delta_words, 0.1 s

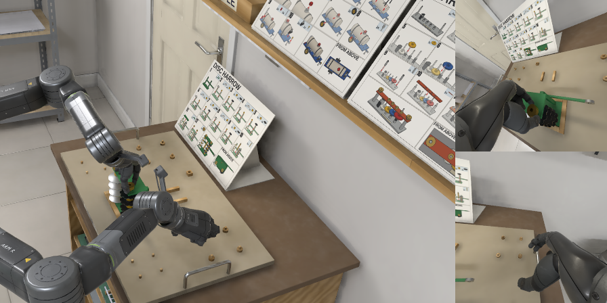R 1 996 1073, -6 91 42, 99 0 13, 69, tips 15 5 124, 24 89 125, 6 89 125, -10 41 66, -21 39 60. L -184 1004 1258, 1 100 0, -35 0 -94, 13, tips 15 -27 124, 16 -66 126, 7 -43 74, -10 -40 66, -21 -39 59. Base. Camera 1157, 5 56 82, 100 -9 0

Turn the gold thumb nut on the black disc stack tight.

R away 1 tipaway 0 open 1t500500500m500500500r500500500l500500499 L away 1 cw 10 close 13t501493499i501509497m500500497r500500498l501499498 B500500500
